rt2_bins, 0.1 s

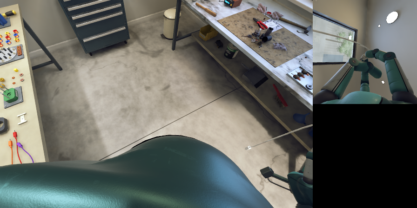R 302 -321 1297, 87 1 49, -49 -1 87, 20, tips 0 29 106, 9 5 147, -13 8 151. Base. Head 18 61. Camera 92 20 1634, 47 16 -87, 32 -95 0

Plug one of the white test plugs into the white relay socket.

0 128 128 128 128 128 128 246 128 128 128 128 128 128 128 128 128 131 128 131 128 128
